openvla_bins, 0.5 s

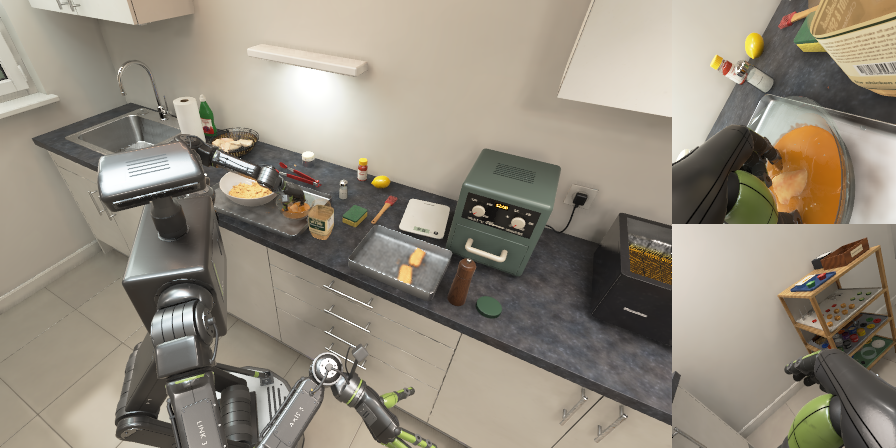R 176 411 765, 88 23 41, 19 62 -76, 96, tips 15 -12 123, 21 106 124, 4 106 126, -13 107 121, -27 101 104. L -171 -65 1475, -11 65 75, -83 36 -44, 29, tips 15 -16 124, 15 -78 126, 7 -44 73, -10 -40 65, -22 -39 59. Base. Camera 911, 1 -77 -63

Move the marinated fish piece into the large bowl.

128 128 128 128 128 128 255 128 128 128 128 128 128 128 128 128 128 128 128 128 128 128 127 122 123 128 128 128 78 128 128 128 128 128 128 128 128 128 128 128 128 128 128 128 128 128 128
